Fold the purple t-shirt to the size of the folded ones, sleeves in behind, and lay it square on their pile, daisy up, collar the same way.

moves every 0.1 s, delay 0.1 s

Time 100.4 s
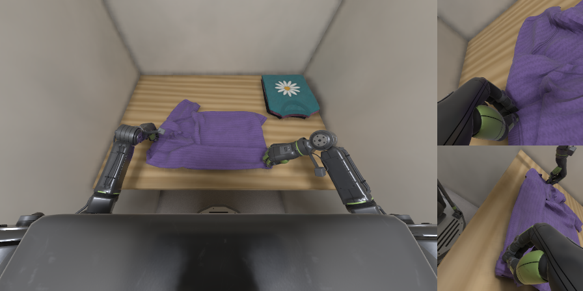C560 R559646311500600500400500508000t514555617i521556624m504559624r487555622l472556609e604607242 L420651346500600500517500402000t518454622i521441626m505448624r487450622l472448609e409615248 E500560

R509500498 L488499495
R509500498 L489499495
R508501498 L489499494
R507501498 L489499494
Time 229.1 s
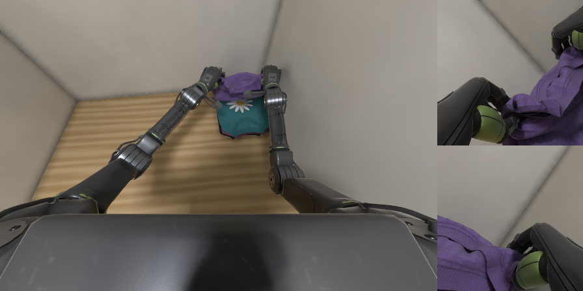C560 R552609408505566575508425565005t512541622i521561625m504563625r487558622l473559609e552611281 L503609399532567567462574444001t519456621i521438625m504440625r487444622l472442609e434600292 E500560

R501505492499501500500 L502505491499501500500
R501504494 L501504494
R500502495e502502498 L501503495
R500501497
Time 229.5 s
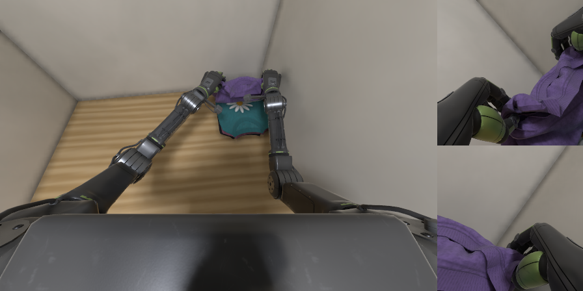C560 R553611405506567574508426566005t512541622i521561625m504563625r487558622l473559609e552612279 L504611397532568566462573443001t519456621i521438625m504440625r487444622l472442609e433602290 E500560

hold
hold
hold
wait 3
L500499500
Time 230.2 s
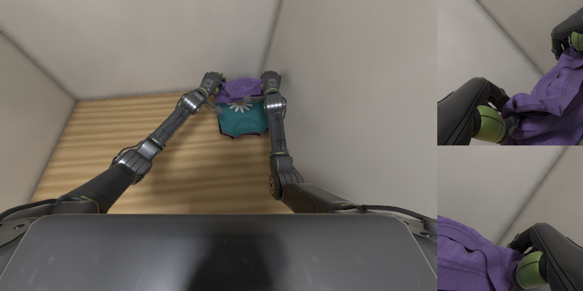C560 R553612405506567574508426566005t512541622i521561625m504563625r487558622l473559609e553612279 L504611396532568566462573443001t519456621i521438625m504440625r487444622l472442609e433602290 E500560

hold
hold
hold
R500499497 L500499497
R500501495499500500500 L500501495499500500500
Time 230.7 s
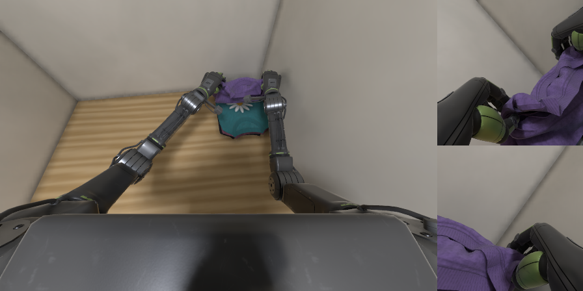C560 R553612405506567574508426566005t512541622i521561625m504563625r487558622l473559609e553612278 L504612396532568566462573443001t519456621i521438625m504440625r487444622l472442609e433602290 E500560

R501503494 L500503494
R501504493 L501504493499501500500
R501505491499500500500 L501506491499501500500
R502506490 L501507490499501500500
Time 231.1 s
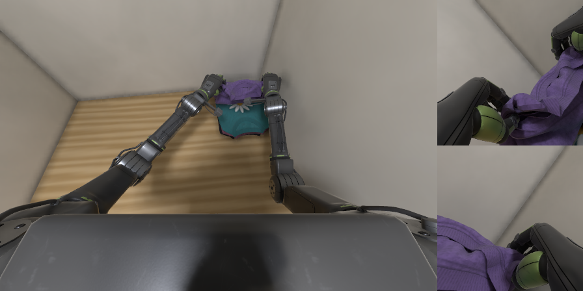C560 R553614402506568573508427568005t512541622i521561625m504563625r487558622l473559609e553614276 L504614394533569564462572442001t519456621i521438625m504440625r487444622l472442609e433603288 E500560

R502507490499500500500 L501507490499501500500
R501507490498500500500 L502507490498501500500
R501507491 L502508490
R501507491499499499500 L501508491499500500500
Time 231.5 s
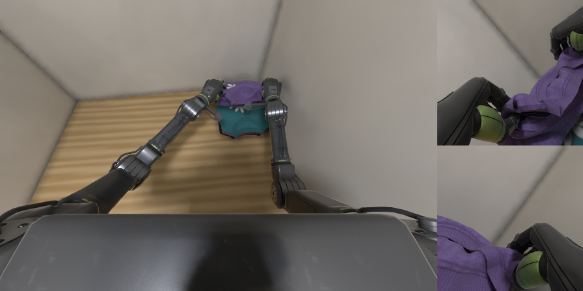C560 R554618399506570571508428569005t512541622i521560625m504563625r487558622l473559609e554616273 L505618390534571562461571441001t519456621i521438625m504440625r487444622l472442609e432606286 E500560

R502508491499499499500 L501508491499501499500
R502507491499500500500 L501507491498501499500
R502508491498500500500 L501507491
R501508491 L501508491499501500500
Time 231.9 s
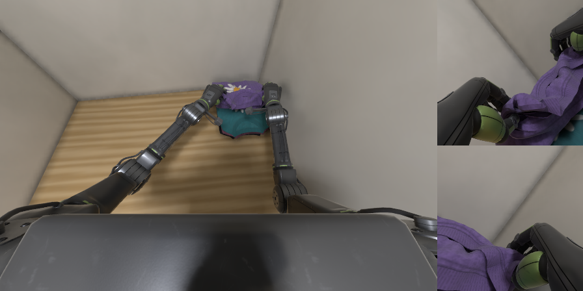C560 R555622395506571570507430571005t512541622i521560625m504563625r487558622l473559609e556617269 L505622386535572560461570440001t519456621i521438625m504440625r487444622l472442609e432608283 E500560

R501507491499500500500 L501509491499501500500
R501508491499500500500 L501508492499501500500
R502508491499500500500 L501508491499501500500
R501508491499499500500 L501508491499501500500
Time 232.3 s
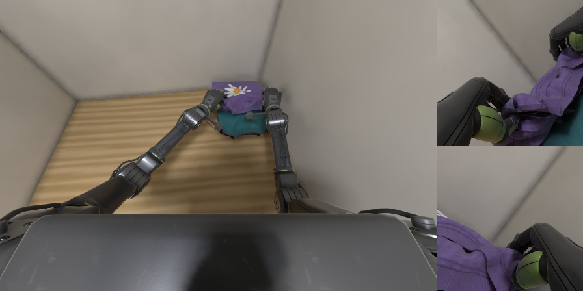C560 R555626391505572569507431572005t512541622i521560625m504562625r487558622l473559609e557619266 L506626383536573559460569439001t519456621i521439625m504440625r487444622l472442609e431609281 E500560

R501508492499499500500 L501508492499501500500
R501508492499500500500 L502508492499501500500
R501509492499500500500 L501509492499501500500
R501508492 L501509492499501500500
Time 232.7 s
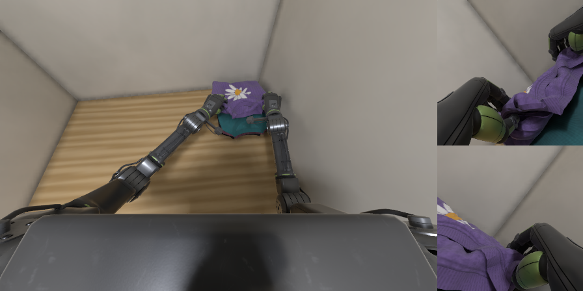C560 R556630388505573568506432573005t512541622i521560625m504562625r487558622l473559609e558620262 L507630380536574557459568439001t519456621i521439625m504440625r487444622l472442609e431611279 E500560

R501507493499499500500 L500508493499501500500
R501507494 L501506494
R501505495 L501504495
R500503496 L500503496
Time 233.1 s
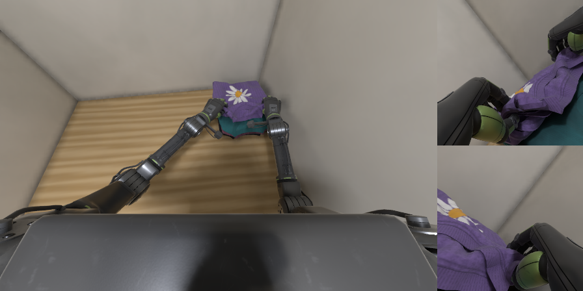C560 R556634386504574567505433574005t512541622i521560625m504562625r487558622l473559609e559621260 L507633377537574556459567438001t519456621i520439625m504440625r487444622l472442609e431612277 E500560

R500500498 L500501498
hold
hold
hold
hold
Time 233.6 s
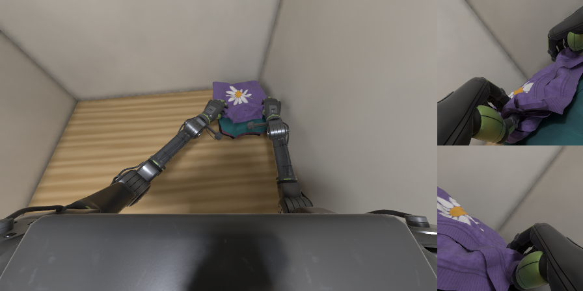C560 R556634386504574567505433574005t512541622i521560625m504562625r487558622l473559609e559621260 L507634377537574556459567438001t519456621i521439625m504440625r487444622l472442609e431612277 E500560

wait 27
R500499498 L500499498
R500500497 L500500496
R501501495501500500500 L500501495501501500500
R501502493502500500500 L500501494502501500500
R502502492502500500500 L501502493502500500500
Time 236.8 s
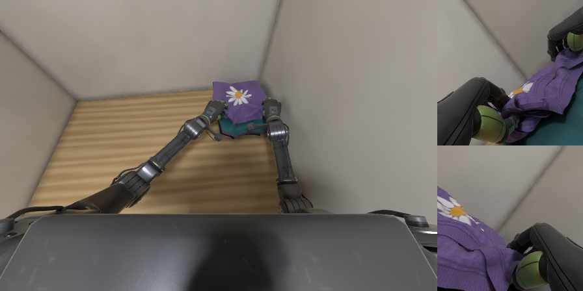C560 R557635384504573568505432573005t512541622i521560625m504562625r487558622l473559609e559621258 L507635376537573557458568440001t519456621i520439625m504440625r487444622l472442609e431613275 E500560

R502502492503500500500 L501502492503500500500
R502503492503501500500 L501502491503500501500
R501503492502501500500 L501503491503500501500
R501502492502500500500 L501503492503500500500
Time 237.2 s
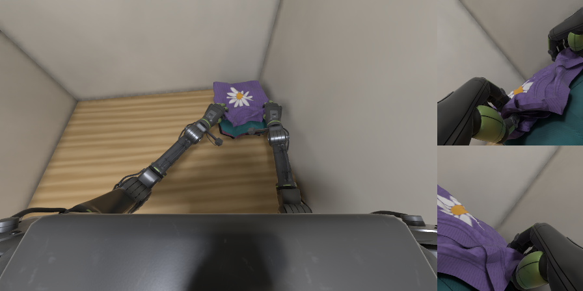C560 R557636381504570571506429570005t512541622i521560625m504562625r487558622l473559609e558622254 L508636373537571560458570442001t519456621i520438625m504440625r487444622l472442609e432615271 E500560

R502502492503500501500 L501503492502500500500
R502502493503500501500 L501502493502500500500
R501502494502500500500 L501502493502500500500
R501502495 L501501495502500500500
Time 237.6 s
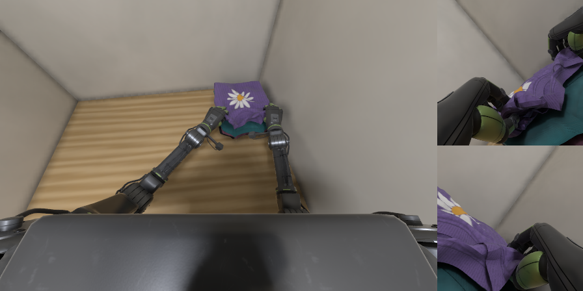C560 R558637379504568573506426567005t512541622i521560625m504562625r487558622l473559609e557623251 L508637370537569562458572445001t519456621i520438625m504440625r487444622l472442609e434617267 E500560

R501500496501500500500 L500500496
R500499498
hold
hold
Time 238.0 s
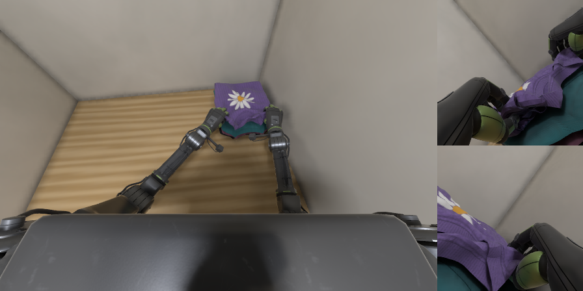C560 R558638378504567574506426567005t512541622i521560625m504562625r487558622l473559609e557623251 L508638369537569563458572445001t519456621i520438625m504440625r487444622l472442609e434618266 E500560

L500499499
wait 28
R500499498 L499499498
L498500498
R500499497 L497500497
R500499497 L496500497
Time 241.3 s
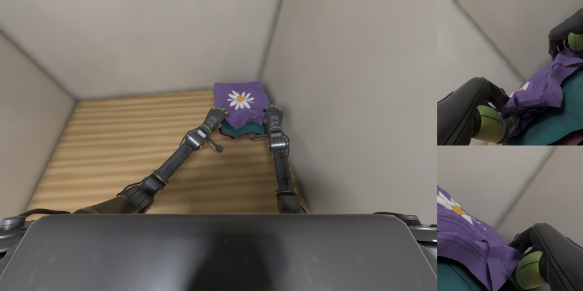C560 R558638378504567574506426567005t512541622i521560625m504562625r487558622l473559609e557623250 L508638369536569563458572445001t519456621i520438625m504440625r487444622l472442609e434618266 E500560

R500500496 L496499497
L497499497
R501499497 L497499497
L498499497
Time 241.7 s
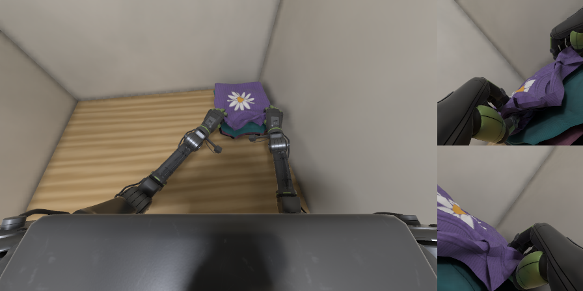C560 R558638377504567574506426567005t512541622i521560625m504562625r487558622l473559609e557623249 L506638368536569563458572445001t519456621i520438625m504440625r487444622l472442609e432618265 E500560

R500500498
L499500499
hold
hold
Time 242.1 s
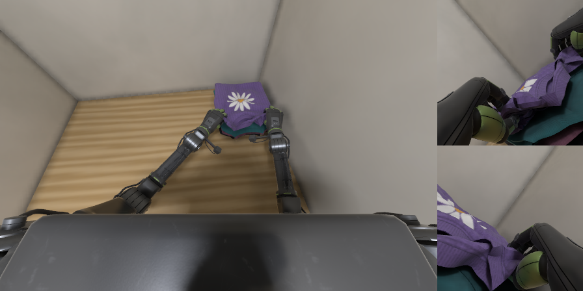C560 R559639377504567574506426567005t512541622i521560625m504562625r487558622l473559609e557623249 L506638368537569563458572445001t519456621i520438625m504440625r487444622l472442609e432618264 E500560

hold
R500498499
L500498499
R500498499t505516494i499489497m500493498r500499499 Lt499488495i500513496m500504498
Rt504505499i499495499m500496499r500502499l499503500 Lt497500500i500506498m500501499r500497500l500497500
R500498499t503493501i500501500m500500499r500505500l500506500 Lt496511503i501500500m500497501r500493500l500493500
Rt503491501i500503500m500501500r500505500l500506500 L500498499t496513503i500498500
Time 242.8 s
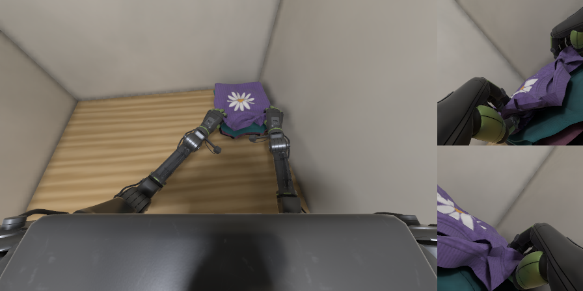C560 R559638377504567574506426567009t513537624i521561625m504562625r487560622l472562609e558623249 L506638368537569563458572445005t517460622i521439625m504439625r487440622l472438609e432618264 E500560

Rt503491501l500504500 Lt498513502m500497500
Rt502494501i500502500m500501500 Lt499506501m500499500
Rt500498500 L499499499t500502500
Rt500498500i500502500m500502500r500503500l500503500 Lt500501500i500498500m500498500r500497500l501497500
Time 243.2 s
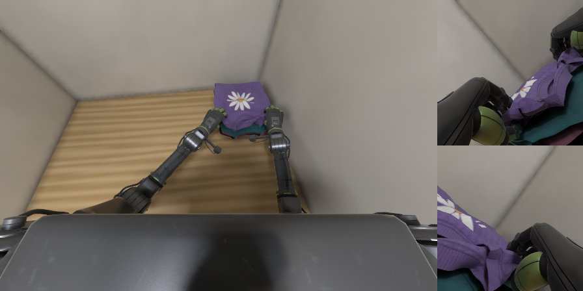C560 R559638377504567574506426567020t515529624i521564625m504564625r487564622l473566609e557623249 L506638368536569563458572445019t515471624i521437625m504437625r487437622l472435609e432618265 E500560

Rt499498500i500502500m500502500 Lt500502500i500497500m500497500
R499498499m500502500 Lr500497500l500497500
Rr500501500
Rt500498500i500502500m500502500r500502500l500502500 Lt500502500i500498500m500498500r500498500l500498500
Rt500497500i500503500m500503500r500503500l500503500 L500498499t500503500i500497500m500497500r500497500l500497500
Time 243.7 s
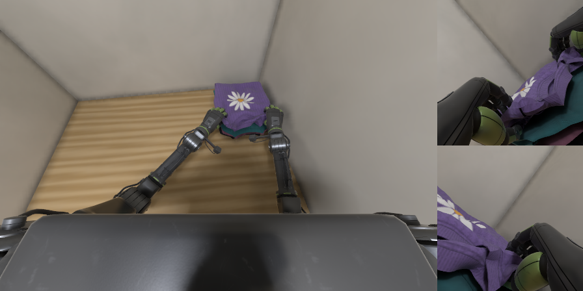C560 R559638377504567574506426567024t515527624i521566625m504567625r487567622l473569609e557623249 L506638368537569563458572445024t515473624i521433625m504433625r487433622l472431609e432618265 E500560

Rr500503500l500503500
hold
Rt500498500i500502500m500502500r500502500l500502500 Lt500502500i500498500m500498500r500498500l500498500
Rt500497500i500504500m500503500r500503500l500503500 Lt500504500i500497500m500497500r500497500l500497500
R500498499t500497500i500503500
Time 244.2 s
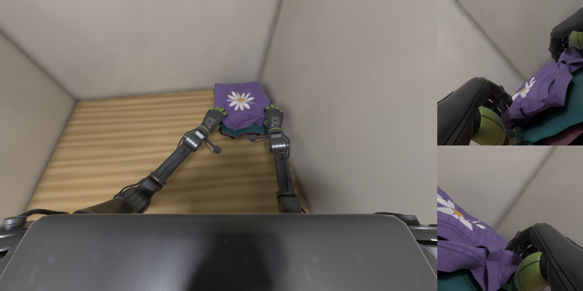C560 R559638377504567574506426567031t515524624i521570625m504571625r487571622l473573609e557623249 L506638368536569563458572445032t514476624i521430625m504429625r487429622l472427610e432618265 E500560

hold
Rt500497500i500501500m500502500r500502500l500502500 Lt501502500i500498500m500498500r500498500l500498500
Rt500496500i500503500m500503500r500503500l500503500 Lt501503500i500497500m500497500r500497500l500496500
Rt500496500 L500498499i500497500
Rt501496500 Lt500502500
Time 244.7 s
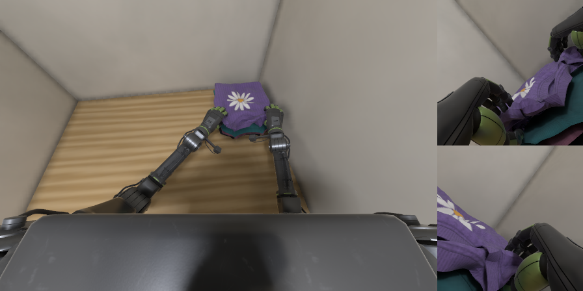C560 R559638377504567574506426567038t515521624i521574625m504574625r487575622l473576609e557623249 L506638368536569563458572445039t515480624i521426625m504426625r487425622l472423610e432618265 E500560

hold
hold
Rt500498500
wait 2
R500498497i500501500m500501500r500501500l500501500 L498499497t500501500m500499500r500499500
R500498495t500497501i500502500m500502500r500502500l500502500 L497499495t500502500i500498500m500498500r500498500l500499500
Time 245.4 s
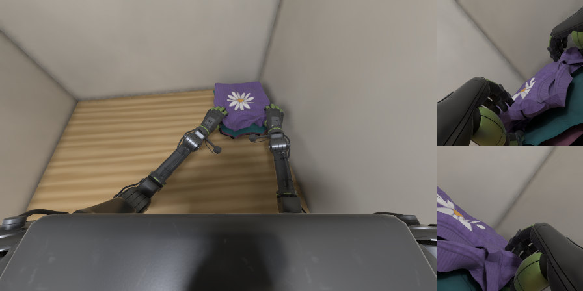C560 R559638376504567574506426567042t515518624i521575625m504575625r487575622l473577609e557623249 L506637368537569563458572445041t515481624i521425625m504425625r487425622l472422610e432618265 E500560

R501499492 L496499493
R501499490t500496500i500502500m500503500r500503500l500503500 L495498492t500503500i500497500m500497500r500497500l500497500
R501499488 L493499490
R501498487t500495500i500503500m500503500r500503500l500503500 L493499488t500503500i500497500m501497500r500497500l500497500
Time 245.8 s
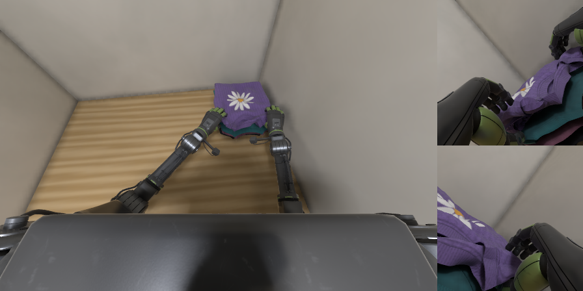C560 R559638372504567574506426567047t515515624i521577625m504578625r487579622l473580609e558624245 L504637364536569563458572445047t515484624i521422625m503422625r487421622l472419610e429619261 E500560

R502499486 L492499488i500498500
R502499486t499496500i500503500m500502500r500502500l500502500 L493499488t500502500i500498500m500498500r500498500l500498500
R502499486t499497500 L493499488t500502500
R502499486t499497500r500501500 L493499488i500499500m500499500r500499500
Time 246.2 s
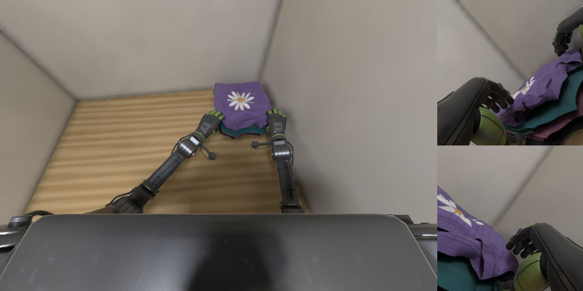C560 R560637367504567574506426567054t515512625i521581625m504581626r487581622l473583609e559624239 L500637359536569563458572445051t515486624i521420625m504419625r487419622l472417610e426619256 E500560

R501499486 L493499489
R501498487i500501500m500501500r500501500l500501500 L493498489t500501500i500499500m500499500r500499500l500499500
R501498487t500500499 L492498489t500501500
R501498486t501501500m500501500r500502500l500501500 L492498489t500502500i500499500m500499500r500498500l500499500
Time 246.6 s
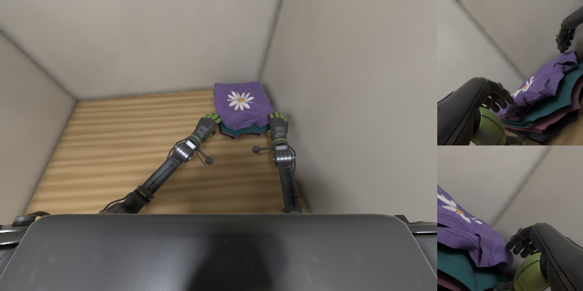C560 R561637361504567574506426567056t514510625i521581625m504581625r487582622l473584609e560624234 L497637355536569563458572445053t515487624i521419625m504419625r487418622l472416610e422620252 E500560

R501497486 L493498488t500501500i500499500
R501497486i500501500m500501500l500501500 L493497488t500501500i500499500m500499500l500499500
R501498488 L494498490i500499500
R500498489 L495498492
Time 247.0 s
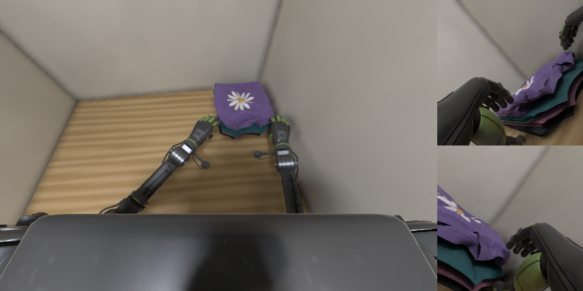C560 R561637356504567574506426567056t515511625i522582625m504582625r487583622l473585609e560624230 L494637351536569563458572445055t515489624i521418625m504418625r487417622l472415610e420619249 E500560

R500498492 L496498493
R500499494 L497498495
hold
hold
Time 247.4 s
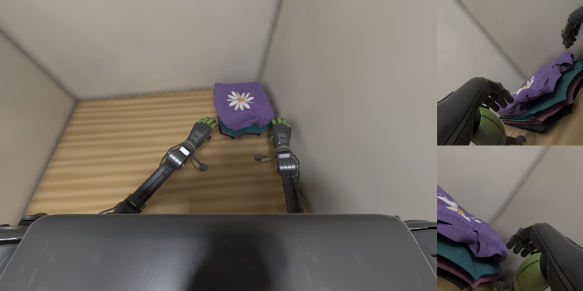C560 R561636353504567574506426567056t515511625i522582625m504582625r487583622l473585609e560623226 L493636348536569563458572445056t515489624i521418625m504418625r487417622l472415610e418619246 E500560

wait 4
L500500500
hold
hold
hold
L499495499t500502500i500499500m500498500r500499500l501499500
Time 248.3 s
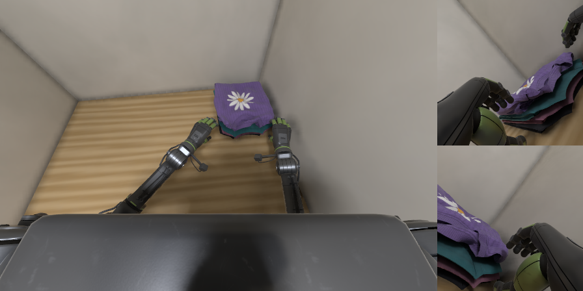C560 R561636353504567574506426567056t515511625i522582625m504582625r487583622l473585609e560623226 L493636349536569563458572445056t515489624i521418625m504418625r487417622l472415610e418619246 E500560

L499492499498499500500t500504500i500496500m500496500r500497500l501497500
L498488500497498500500
L497485501496498500500t500505500i500495500m500495500r500495500l500496499e493496508
L497482503494498500500
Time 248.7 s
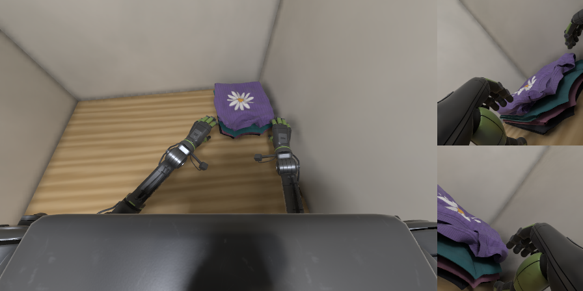C560 R561636353504567574506426567056t515511625i522582625m504582625r487583622l473585609e560623226 L492633349535571561459571442063t515492624i521414625m504414625r487414622l473411609e416618248 E500560

L496481505494497501500t500505500i500495500m500495500r501494500l500495498
L497482505494497501500l500497499
L497484505494497501500t500506500i500495500m500495500r500495500l500495498
L498486506494497502500
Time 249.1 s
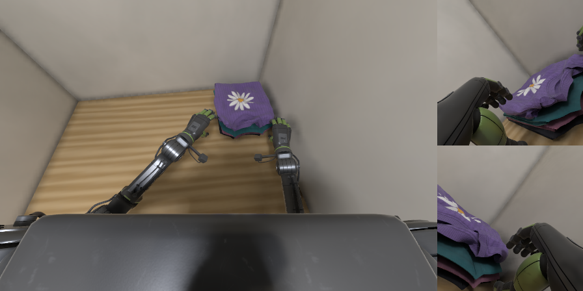C560 R561637353504567574506426567056t515511625i522582625m504582625r487583622l473585609e560623226 L491626351532576556461564434073t515497624i521409626m504409625r488408622l473408608e415616253 E500560

L498488507495497502500t500506500i500495500m500495500r500495500l499495498
L498489508495497502500m500496500
L498489509495497503500t501505500i500495500m500495500r500494500l500496498
L498489510495498503500m500496500
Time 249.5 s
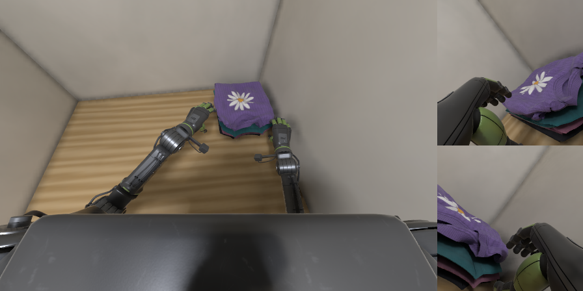C560 R561637353504567574506426567056t515511625i522582625m504582625r487583622l473585609e560623226 L489621354527582551462557427086t514504624i521403626m504403625r488402622l472402606e416615260 E500560

L498489511495498503500t500505500i500495500m500495500r500495500l500496498
L498490512495497503500m500496500
L498491513495497502500t500504499i500496499m500495500r500496499l499496498
L498492513496498502500
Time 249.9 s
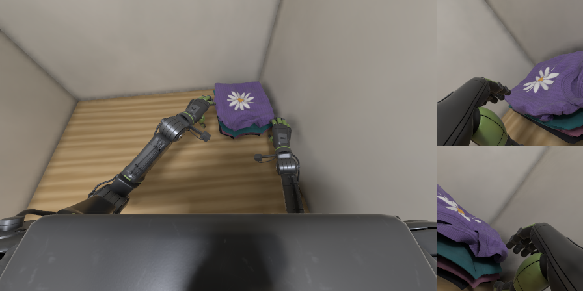C560 R561637353504567574506426567056t515511625i522582625m504582625r487583622l473585609e560623226 L488617359522587545463550422096t515509624i521397625m504397625r488397622l472398604e418612269 E500560

L498493511496498502500t500502499i500498499m500497500r500497500l500498499
R500499499 L499495508497498502500
L499496506498499501500t500501500
hold
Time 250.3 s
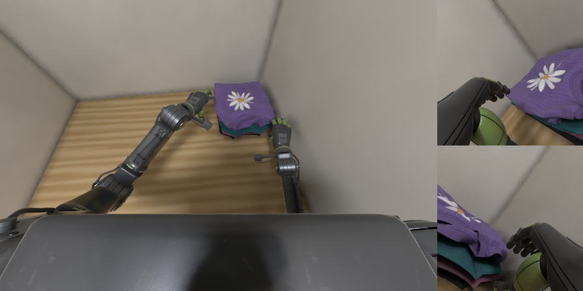C560 R561637353504567574506426567056t515511625i522582625m504582625r487583622l473585609e560623226 L488615364518590540464544418096t515511623i521395624m504394626r487393622l472396602e419610274 E500560

hold
hold
hold
hold
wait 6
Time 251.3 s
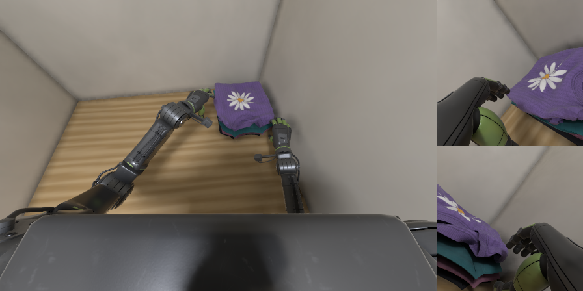C560 R561637353504567574506426567056t515511625i522582625m504582625r487583622l473585609e560623226 L487615364518590540464544418096t515512623i521395624m504394626r487393622l472396602e419610274 E500560

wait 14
Li499502501
Lt517490503i500494498m500497499r500499500
Lt548461497i502480490m500485497r499492497l499498499
Lt559431479i504472483m500473492r498484494l496494496
Lt536413459i505470477m501463482r496471483l492487490
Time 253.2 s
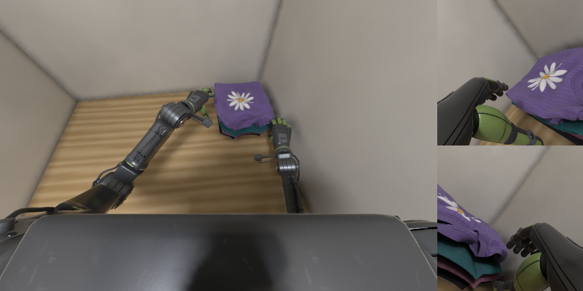C560 R561637353504567574506426567056t515511625i522582625m504582625r487583622l473585609e560623226 L487615364518590540464544418084t564477620i523377616m504378622r486385619l470394601e419610274 E500560

Lt494421455r496475482l491486487
Lm501486489r497483486l492488487
Lt481478487m500492492r499491491
Lt493493495
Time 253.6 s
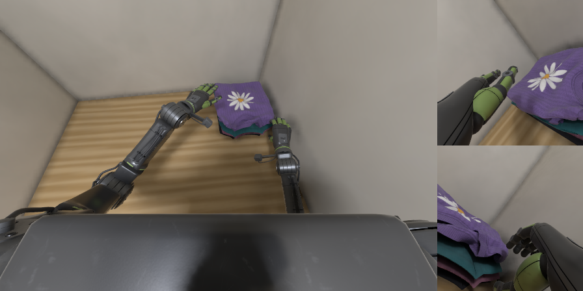C560 R561637353504567574506426567056t515511625i522582625m504582625r487583622l473585609e560623226 L488615364518590540464544418030t560399576i526358599m505350605r482358600l461381590e419610274 E500560

Lt496497499i500499498r500497497l499497496
L502500502t497499501
L504501505500499501500t498499500i500499499
L506501509499498501500t501500500i500498497
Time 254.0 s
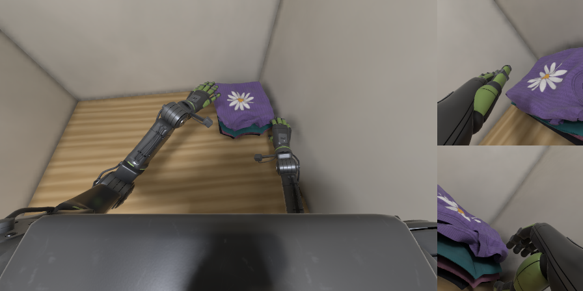C560 R561637353504567574506426567056t515511625i522582625m504582625r487583622l473585609e560623226 L488616366517590540464544418028t556396575i526359600m504347602r482355597l461380589e421610275 E500560

L508502512t501500499
L510504515499498500500t501501500i500499499
L511506517498498501500t499500500i500499499
L510506518498497501500
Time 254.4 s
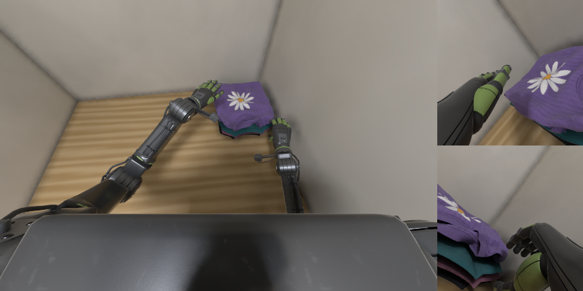C560 R561637353504567574506426567056t515511625i522582625m504582625r487583622l473585609e560623226 L492618372516591538466541415029t556397574i526358599m504347602r482355597l461380589e427609280 E500560

L510508517498497501500i500499498
L510508516499498501500e511492514
L509509517499498501500i500499499e506488517
L507509518498497500500i500499499e510490515
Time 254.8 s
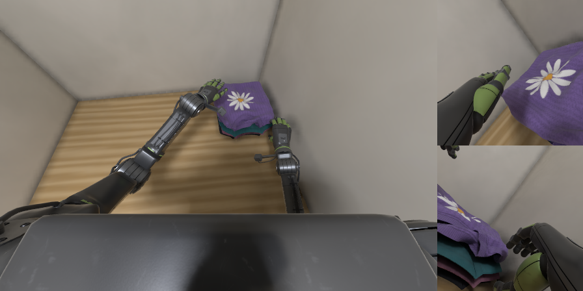C560 R561637353504567574506426567056t515511625i522582625m504582625r487583622l473585609e560623226 L497622380513593536468538413028t556396574i526359600m504347602r482355597l461380589e432605287 E500560

L507510517498497500500e515493512
L507511516499497501500i500499498
L506511517499497501500
L505511517499497500500i500499499
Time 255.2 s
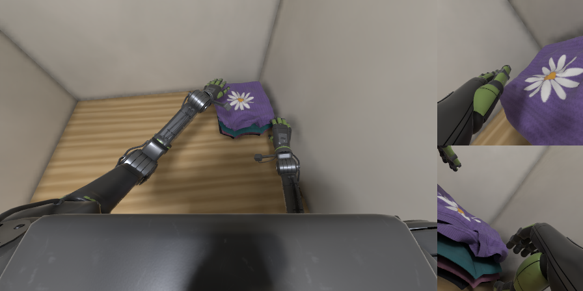C560 R561636353504567574506426567056t515511625i522582625m504582625r487583622l473585609e560623226 L500628388510594533472535411028t556396574i526359600m504347602r482355597l461380589e439602291 E500560

L504511517500497500500i500499499
L503513516500497500500
L503513515500498500500i501499498
L502516511500498500500
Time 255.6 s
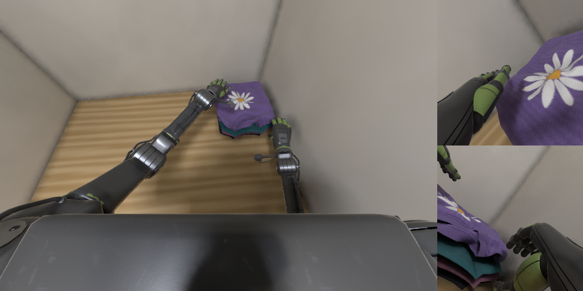C560 R561636353504567574506426567056t515511625i522582625m504582625r487583622l473585609e560623225 L502634395509594533475534409029t556396574i526358600m504347602r482355597l461380588e446598295 E500560

L501517507501498500500i501498497
L500518502i500499499
L499516499500499500500i500499499e503497501
L499513498i500499499e501496503
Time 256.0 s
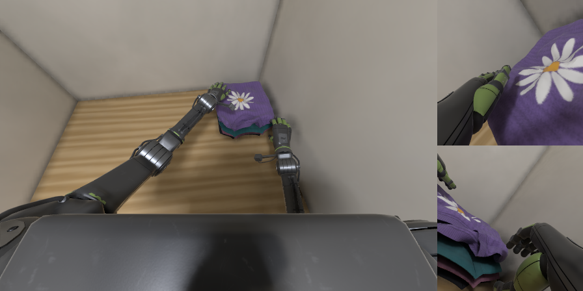C560 R561636353503567574506426567056t515511625i522582625m504582625r487583622l473585609e560623225 L502642397508594533477534409028t556396574i527359600m504347602r482355597l461380588e450598296 E500560

L499509500i500497497e501496503
L499508499e500498502
L499506499i500499498e500498502
L499505499e500497502
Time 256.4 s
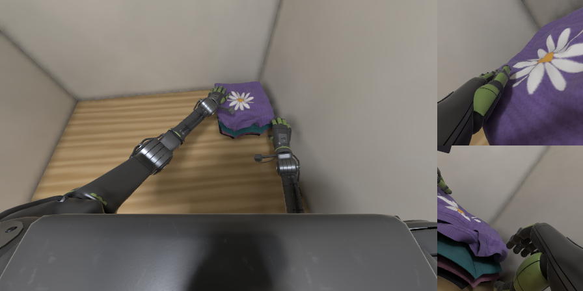C560 R561637353504567574506426567056t515511625i522582625m504582625r487583622l473585609e560623225 L502646397508594533477534409029t556396574i527358599m504347602r482355597l461379588e450597296 E500560

L499506499i500500499e501497502
L499507499i500499499e502497502
L500508499i500499499e502496501
L500507499e503496502
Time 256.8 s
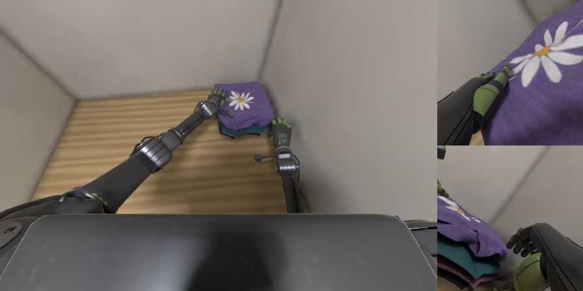C560 R561637353503567574506426567056t515511625i522582625m504582625r487583622l473585609e560623225 L502650397508594533477534409028t556396574i526359600m504347602r482355597l461379588e450595297 E500560

L499506499i500498498l500498497e503497502
L499506499i500498498e503497502
L499505499i500498497e503497502
L499504499i500498496e502497502
